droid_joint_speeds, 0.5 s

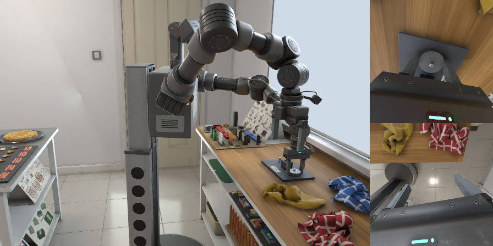R joints -28 138 27 110 -64 34 113, 460 -421 320, 0 0 -100, 48 -88 0, 110. L joints 90 -10 -126 51 -61 22 -96, 609 20 28, 0 0 -100, -96 -29 0, 58. Torso joints 693. Base. Camera 241 -1382 629, -11 96 -26, 99 11 0

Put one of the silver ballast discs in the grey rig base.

[0.00, 0.00, 0.00, -0.01, 0.00, 0.00, 0.00, 0.00, -0.01, 0.00, -0.01, -0.01, 0.01, 0.00, 0.00, 0.38, 0.000, 0.000, 0.000, 0.000]
